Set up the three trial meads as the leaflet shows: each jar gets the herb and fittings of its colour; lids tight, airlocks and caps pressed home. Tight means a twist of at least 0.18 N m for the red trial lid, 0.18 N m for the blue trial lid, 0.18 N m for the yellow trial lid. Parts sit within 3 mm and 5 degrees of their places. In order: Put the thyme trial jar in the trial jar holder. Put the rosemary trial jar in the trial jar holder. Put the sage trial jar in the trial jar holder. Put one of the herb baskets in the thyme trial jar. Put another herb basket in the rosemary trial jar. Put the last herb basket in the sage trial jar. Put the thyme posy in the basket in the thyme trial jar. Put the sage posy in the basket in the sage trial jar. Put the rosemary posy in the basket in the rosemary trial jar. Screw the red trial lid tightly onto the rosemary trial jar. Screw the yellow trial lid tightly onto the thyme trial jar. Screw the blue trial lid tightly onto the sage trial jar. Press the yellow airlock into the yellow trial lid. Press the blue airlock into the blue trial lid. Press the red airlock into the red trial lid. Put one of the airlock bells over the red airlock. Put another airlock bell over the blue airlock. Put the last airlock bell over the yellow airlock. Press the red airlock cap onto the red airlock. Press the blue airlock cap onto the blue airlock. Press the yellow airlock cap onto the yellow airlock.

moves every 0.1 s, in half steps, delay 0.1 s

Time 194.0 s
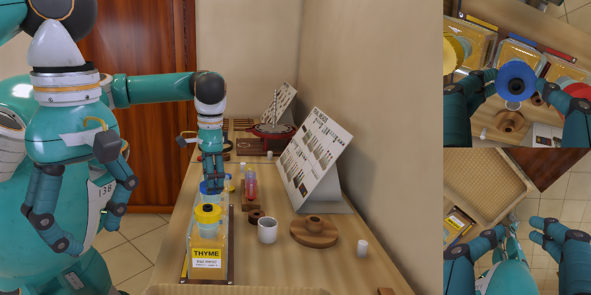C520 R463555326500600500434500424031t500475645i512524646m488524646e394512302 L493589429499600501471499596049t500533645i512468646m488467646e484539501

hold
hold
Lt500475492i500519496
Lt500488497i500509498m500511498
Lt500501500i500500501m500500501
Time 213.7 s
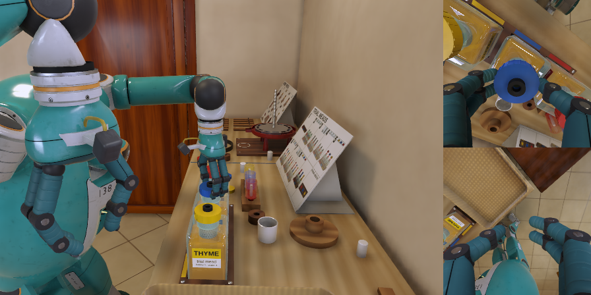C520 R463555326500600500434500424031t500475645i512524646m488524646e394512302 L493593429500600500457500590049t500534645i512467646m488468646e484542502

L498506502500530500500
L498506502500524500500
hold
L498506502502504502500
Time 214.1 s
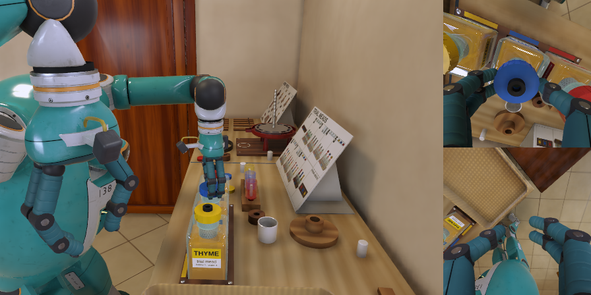C520 R463555326500600500434500424031t500475645i512524646m488524646e394512302 L493593429501600500472500596049t500534645i512467646m488468646e484543502

hold
hold
L500500500500500500500
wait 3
Lt500478494i500518496m500517496
Lt500493499i500505499m500505499
Lt500501500i500499500m500499500
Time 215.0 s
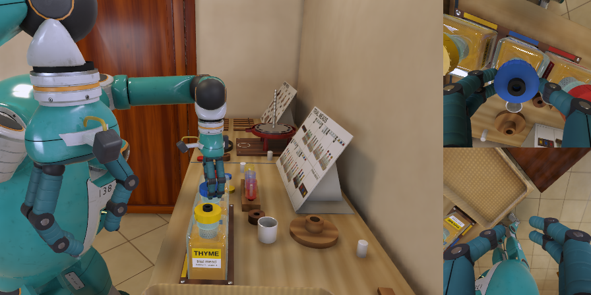C520 R463555326500600500434500424031t500475645i512524646m488524646e394512302 L493592429500600500472500596051t500534645i512466646m488467646e484542502

Lt500502500i500498500m500498500
Lt500503500i500497500m500497500
Lt500504500i500496500m500495500
Lt500508500i500493500m500492500
Lt500506500m500494500
Li500496500
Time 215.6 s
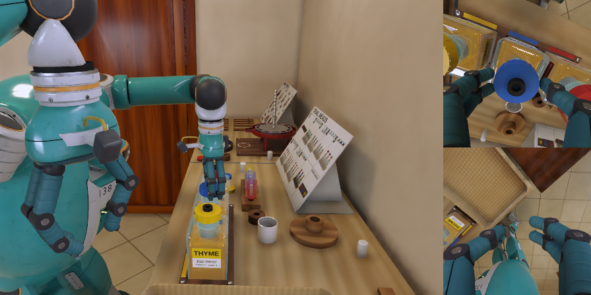C520 R463555326500600500434500424031t500475645i512524646m488524646e394512302 L493593429500600500472500596066t500542645i512459646m488459646e484542502

hold
L500500500500492500500
L500504500500458500500
L498506502500424500500
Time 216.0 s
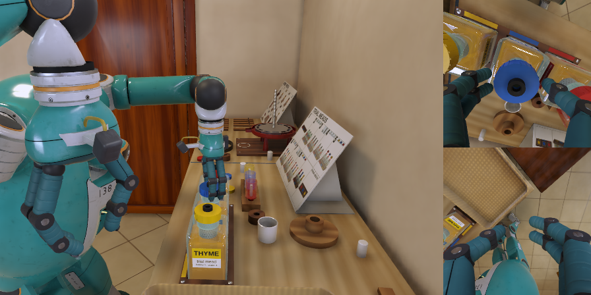C520 R463555326500600500434500424031t500475645i512524646m488524646e394512302 L493593429500600500460500592068t500543645i512458646m488459646e484543502

L498504502500410500500
L500500500500408500500
L500500500500408500500
L500500500500408502500
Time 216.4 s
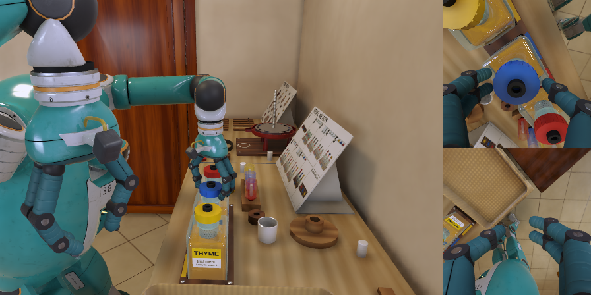C520 R463555326500600500434500424031t500475645i512524646m488524646e394512302 L493593429500600500415500553068t500543645i512458646m488459646e484542502

L500500500500408502500
L500500500500406500500
L500502500502408500500
L500500500502416500500
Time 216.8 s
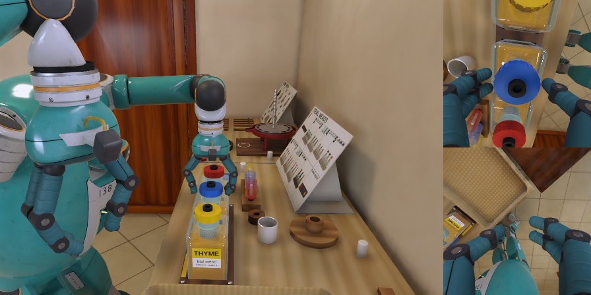C520 R463555326500600500434500424031t500475645i512524646m488524646e394512302 L493593429500600500401500486068t500543645i512458646m488458646e484542502

L500500500500450500500
hold
hold
Lt500499500i500501500m500501500
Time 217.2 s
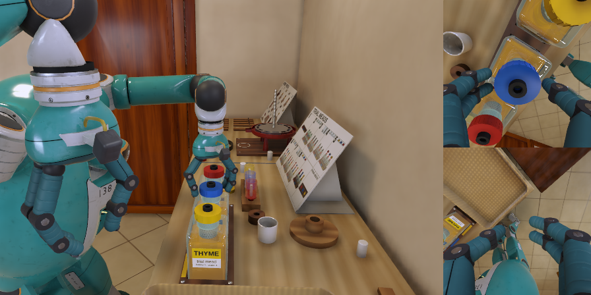C520 R463555326500600500434500424031t500475645i512524646m488524646e394512302 L493593429500600500410500456068t500543645i512458646m488459646e484542502

Lt500490500i500509500m500509500
Lt500488500i500512500m500512500
Lt500496500i500503500m500503500
Lt500492499i500506500m500506500
Lt500480495i500513497m500513497
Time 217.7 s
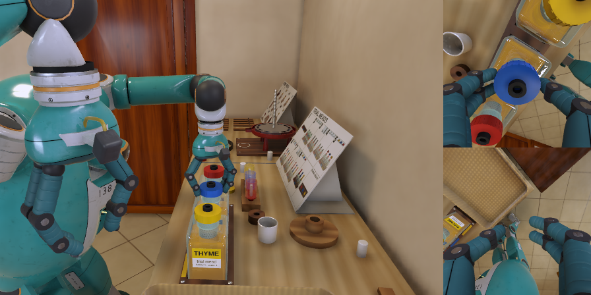C520 R463555326500600500434500424031t500475645i512524646m488524646e394512302 L493593429500600500410500457051t500535645i512467646m488467646e484542502

L502502500t500468489i500524494m500523494
L502504500t500468489i500524494m500523494
L502506500t500466488i500526493m500525493
hold
L502506500
Lt500467489i500525494m500524494
hold
L502506500500506500500
L502504500500518500500
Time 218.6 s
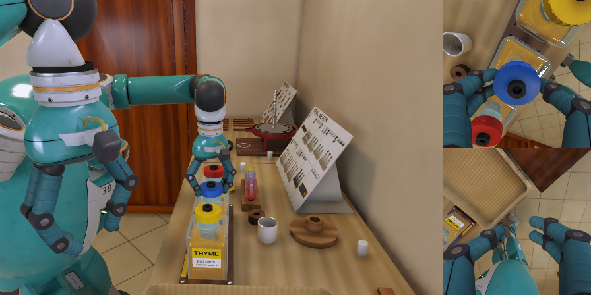C520 R463555326500600500434500424031t500475645i512524646m488524646e394512302 L493594429500600500410500457049t500534645i512468646m488469646e484542502

L502504500500526500500t500469489i500524494m500523494
L502504500500528500500
L502504500500528500500
L502504500500528500500
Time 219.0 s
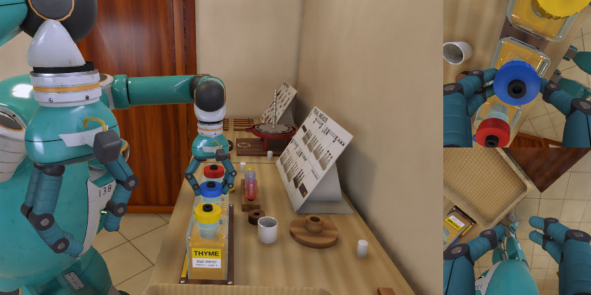C520 R463555326500600500434500424031t500475645i512524646m488524646e394512302 L493593429500600500404500472049t500534645i512468646m488469646e484542502

L502504500500528500500
L502506500500528500500
L502504500500528500500
L502504500500528500500
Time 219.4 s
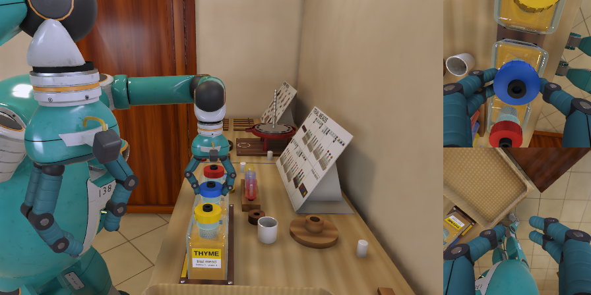C520 R463555326500600500434500424031t500475645i512524646m488524646e394512302 L493594429500600500400500492049t500534645i512468646m488469646e484542502

L502504500502530500500
L500504500502530500500
L500504500500528502500
L500504500500528502500
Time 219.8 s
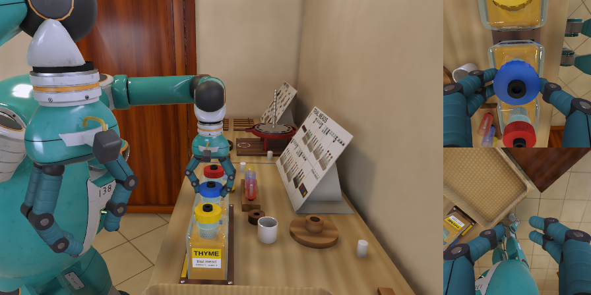C520 R463555326500600500434500424031t500475645i512524646m488524646e394512302 L493594429500600501401500516049t500534645i512467646m488468646e484543502

L500506500500528500500
L500506500500528500500
L500504500500528500500
L500504500500528500500
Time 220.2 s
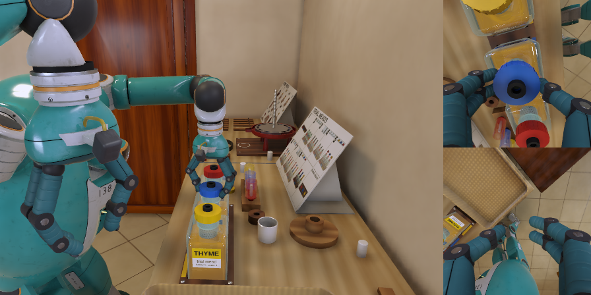C520 R463555326500600500434500424031t500475645i512524646m488524646e394512302 L493594429500600500407500536049t500533645i512467646m488468646e484543502

L500506500500528500500
L500506500500528502500
L500504500500530502500
L500506500502530500500
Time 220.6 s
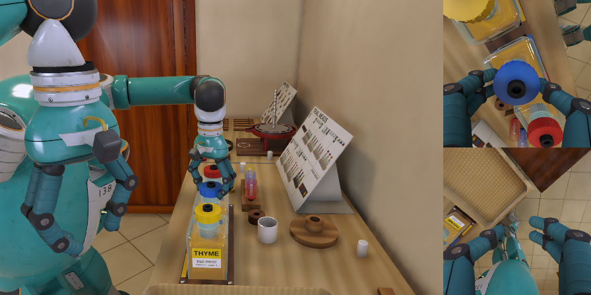C520 R463555326500600500434500424031t500475645i512524646m488524646e394512302 L493594429500600500416500555049t500533645i512467646m488468646e484543502

L500506500502528500500
L500504500500528500500
L500504500500528500500
L500506500500528500500
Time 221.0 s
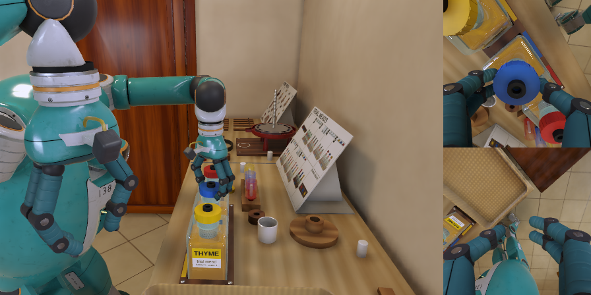C520 R463555326500600500434500424031t500475645i512524646m488524646e394512302 L493594429500600500429500571049t500533645i512467646m488468646e484543502

L500506500500528502500
L498504500500528502500
L498504500502530500500
L498506500502530500500
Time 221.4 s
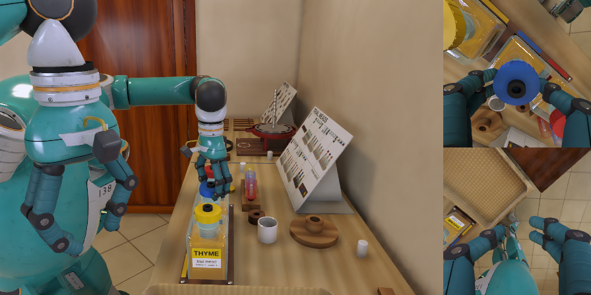C520 R463555326500600500434500424031t500475645i512524646m488524646e394512302 L493594429500600500445500584049t500533645i512467646m488468646e484543502

L498506500500528500500
L498504500500528500500t500470490
L498504500500528502500
L498506500500526502500
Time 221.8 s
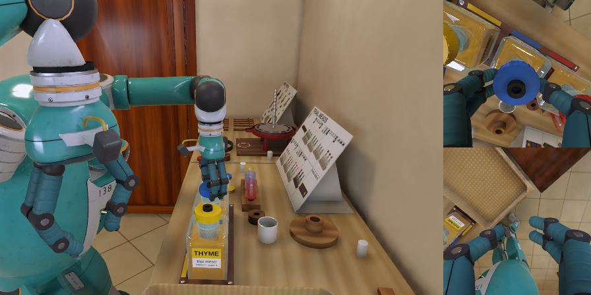C520 R463555326500600500434500424031t500475645i512524646m488524646e394512302 L493594429501600500462500592049t500533645i512467646m488468646e484543502

L498506502500520500500
hold
hold
L500500500500500500500
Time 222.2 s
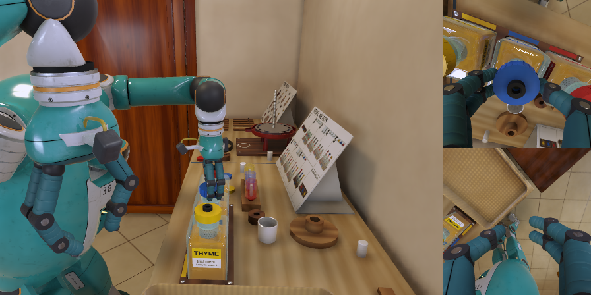C520 R463555326500600500434500424031t500475645i512524646m488524646e394512302 L493594429501600500475500597049t500533645i512467646m488468646e484544502

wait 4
Lt500483496i500514497m500513497
Lt500498500i500501500m500501500
Lt500501500i500499500m500499500
Lt500503500i500498500m500498500
Lt500503500i500497500m500497500
Lt500507500i500493500m500493500
Lt500507500i500493500m500492500
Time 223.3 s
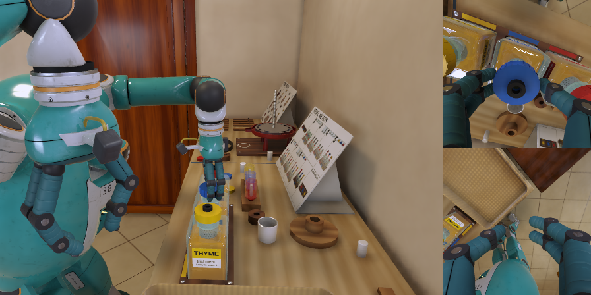C520 R463555326500600500434500424031t500475645i512524646m488524646e394512302 L493594429501600500475500597056t500537645i512464646m488465646e484543502

Li500495500m500494500
hold
Lt500501501
L500502500502482500500
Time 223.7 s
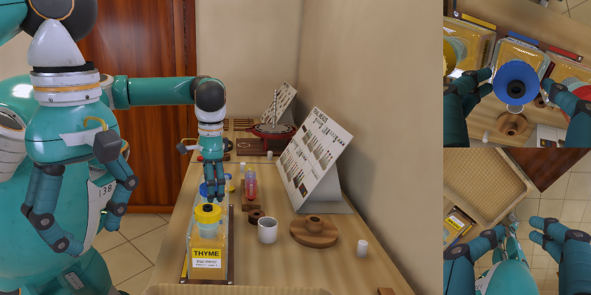C520 R463555326500600500434500424031t500475645i512524646m488524646e394512302 L493594429501600500475500597068t500543645i512458646m488458646e484543502

L500504500502446502500
L498504500500420502500
L498502500500410500500
L500502502500408500500
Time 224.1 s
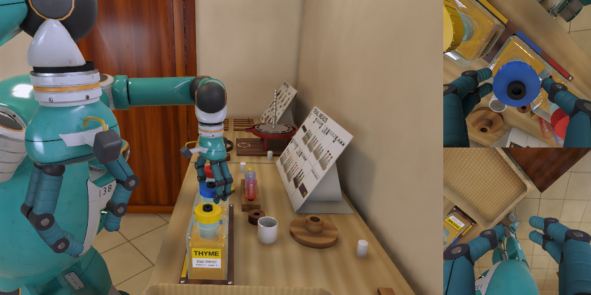C520 R463555326500600500434500424031t500475645i512524646m488524646e394512302 L493594429500600500436500577068t500543646i512458646m488458646e484544502

L500500500500408500500
L500500500500406500500
L500500500500406500500
L500500500500408500500
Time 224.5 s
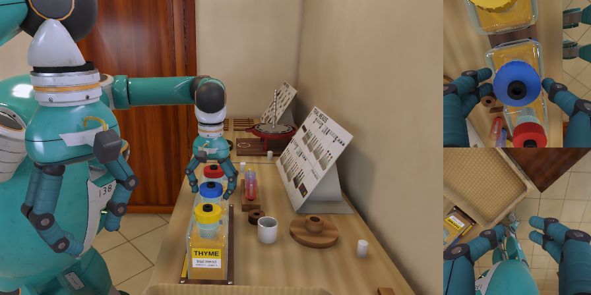C520 R463555326500600500434500424031t500475645i512524646m488524646e394512302 L493594429500600500402500518068t500543646i512458646m488458646e484543502

L500500500500406500500
L500500500500424500500
L500500500500462500500
L500500500500490500500
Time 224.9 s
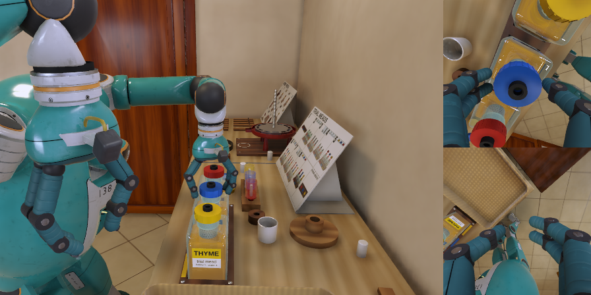C520 R463555326500600500434500424031t500475645i512524646m488524646e394512302 L493594429500600500408500460068t500543646i512458646m488458646e484543502

hold
hold
L500492500
L502486498
L503484496
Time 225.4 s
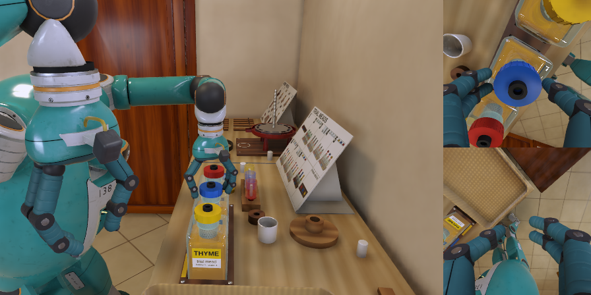C520 R463555326500600500434500424031t500475645i512524646m488524646e394512302 L493593429500600500409500459068t500543646i512458646m488458646e484542502

L501488496500492500500
L500494498500454500500
L500498500500412500500
L500500500502394500500
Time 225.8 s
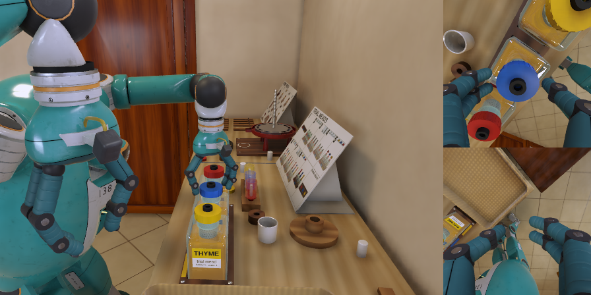C520 R463555326500600500434500424031t500475645i512524646m488524646e394512302 L493591428500600500421500438068t500543646i512458646m488458646e484541501

L500500500500396500500
L500500500500434500500
L502500500500476500500
L500500500
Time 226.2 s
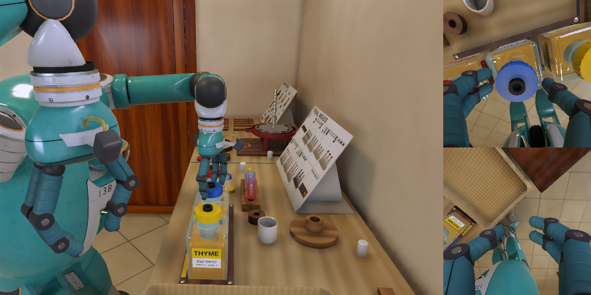C520 R463555326500600500434500424031t500475645i512524646m488524646e394512302 L493591428500600500468500405068t500543646i512458646m488458646e484540501

hold
Lt500496500i500504500m500504500
Lt500488500i500512500m500512500
Li500512500
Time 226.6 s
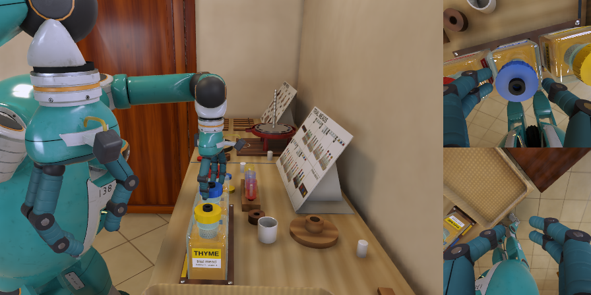C520 R463555326500600500434500424031t500475645i512524646m488524646e394512302 L493591428500600500470501405068t500543646i512459646m488459646e484540501

Lt500497499i500503500m500503500
Lt500487497i500509499m500509499
L500502500t500474492i500518496m500519496
L500504500t500466488i500525493m500525493
L500504500
